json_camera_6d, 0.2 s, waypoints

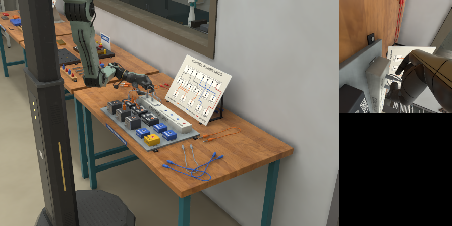R -127 -117 2497, 53 71 -46, 81 -26 53, 13, tips 22 33 129, 23 79 130, 8 52 90, -13 48 80. Base. Camera 1078, 1 -90 -44
{"arm": {"position": [-0.127, -0.117, 2.497], "rotation": [-0.257, 0.650, 0.715, 0.807, -0.262, 0.529], "gripper": 0.013, "thumb": [0.022, 0.033, 0.129], "index": [0.023, 0.079, 0.130], "middle": [0.008, 0.052, 0.090], "ring": [-0.013, 0.048, 0.080]}, "base": [0.000, 0.000, 0.000]}

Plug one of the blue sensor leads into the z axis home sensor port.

{"arm": {"position": [-0.146, -0.144, 2.506], "rotation": [-0.258, 0.646, 0.718, 0.807, -0.264, 0.528], "gripper": 0.013, "thumb": [0.022, 0.033, 0.129], "index": [0.023, 0.079, 0.130], "middle": [0.008, 0.053, 0.089], "ring": [-0.013, 0.049, 0.079]}, "base": [0.000, 0.000, 0.000]}
